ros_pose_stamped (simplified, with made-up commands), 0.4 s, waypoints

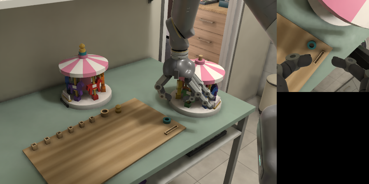R 418 -279 113, -5 -1 -100, -100 -7 5, 40, tips 0 -35 160, 30 122 159, 0 28 159, -30 119 162. Base. Camera 273 569 635, 29 -82 -50, -94 -34 1
pose: {position: {x: 0.4181, y: -0.2790, z: 0.1132}, orientation: {x: 0.732, y: -0.681, z: -0.015, w: 0.019}}
gripper: {position: 0.0404}
thumb: {thumb_x: 0.0000, thumb_y: -0.0353, thumb_z: 0.1595}
index: {index_x: 0.0303, index_y: 0.1221, index_z: 0.1595}
middle: {middle_x: 0.0000, middle_y: 0.0284, middle_z: 0.1590}
ring: {ring_x: -0.0303, ring_y: 0.1191, ring_z: 0.1619}
base: {forward: 0.0000, left: 0.0000, turn_left: 0.000}

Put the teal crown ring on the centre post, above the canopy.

pose: {position: {x: 0.4512, y: -0.2713, z: 0.0596}, orientation: {x: 0.724, y: -0.690, z: -0.014, w: 0.014}}
gripper: {position: 0.0418}
thumb: {thumb_x: 0.0000, thumb_y: -0.0347, thumb_z: 0.1577}
index: {index_x: 0.0303, index_y: 0.1258, index_z: 0.1556}
middle: {middle_x: 0.0000, middle_y: 0.0313, middle_z: 0.1601}
ring: {ring_x: -0.0303, ring_y: 0.1243, ring_z: 0.1566}
